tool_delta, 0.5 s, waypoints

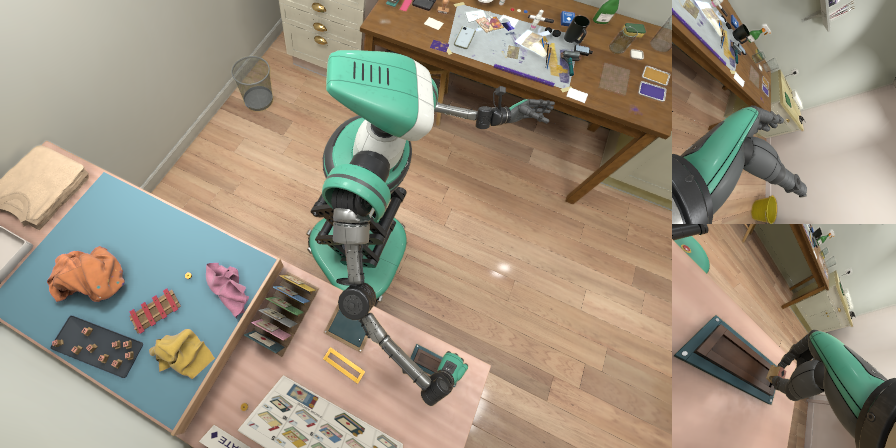R 368 1333 65, 30 94 -14, 51 -3 86, 5, tips 16 32 124, 17 59 126, 6 45 63, -10 43 56, -22 42 50. L 746 1061 903, 88 -18 -45, -48 -27 -84, 96, tips 15 12 123, 21 -106 124, 4 -106 125, -13 -107 122, -28 -104 102. Base. Camera 1390, -1 91 41, 100 1 0

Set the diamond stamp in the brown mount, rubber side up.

R496498514501500494495t502518494i502482493m500500500r500500500l500500501 L501500500500499500500
